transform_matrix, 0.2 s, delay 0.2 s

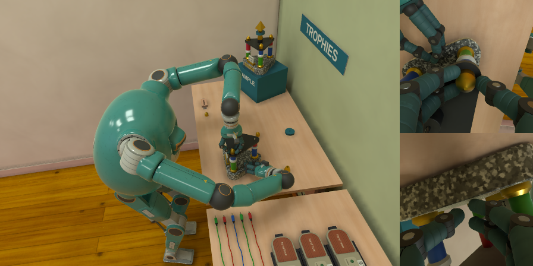R 470 -9 59, -56 72 -41, -83 -50 25, 4, tips 0 -11 146, 12 11 147, -12 10 147. L 397 -27 176, 0 0 -100, -97 -24 0, 16, tips 0 19 145, 12 -15 148, -12 -14 147. Base. Camera 422 -884 1056, -14 74 -66, 99 8 -11
right matrix: 0.019 -0.829 -0.560 0.470 -0.478 -0.499 0.723 -0.009 -0.878 0.254 -0.406 0.059; gripper: 0.004; thumb: 0.000 -0.011 0.146; index: 0.012 0.011 0.147; middle: -0.012 0.010 0.147
left matrix: 0.243 -0.970 0.001 0.397 -0.970 -0.243 -0.004 -0.027 0.004 0.000 -1.000 0.176; gripper: 0.016; thumb: 0.000 0.019 0.145; index: 0.012 -0.015 0.148; middle: -0.012 -0.014 0.147
base: 0.000 0.000 0.000

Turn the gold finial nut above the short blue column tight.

right matrix: 0.018 -0.828 -0.560 0.470 -0.478 -0.499 0.723 -0.009 -0.878 0.255 -0.405 0.058; middle: -0.012 0.010 0.146
left matrix: 0.240 -0.971 0.000 0.396 -0.971 -0.240 -0.004 -0.027 0.004 0.001 -1.000 0.177; gripper: 0.041; thumb: 0.000 0.030 0.145; index: 0.012 -0.031 0.146; middle: -0.012 -0.031 0.146
